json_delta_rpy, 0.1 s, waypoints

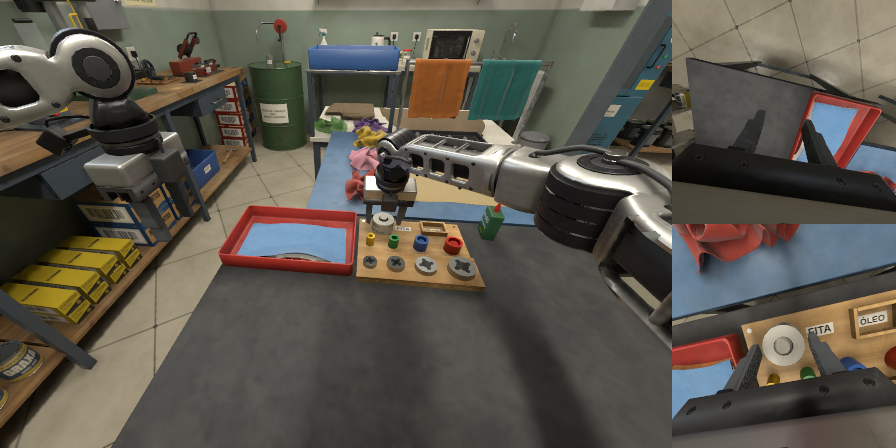R 633 -120 44, 23 -3 -97, -11 -99 0, 66. L 437 253 193, 0 -1 -100, 99 -10 0, 50. Base. Head 0 39. Camera 126 0 439, 78 0 -63, 0 -100 0

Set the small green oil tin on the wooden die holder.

{"right": {"position": {"x": 0.0, "y": 0.0, "z": 5.0}, "rotation": {"roll": 0.1, "pitch": 0.0, "yaw": 0.0}}, "left": {"rotation": {"roll": -0.1, "pitch": -0.5, "yaw": 0.0}}, "base": {"forward": 0.7, "left": 0.0, "turn_left": 0.0}, "head": {"pan": 0.1, "tilt": 0.0}}
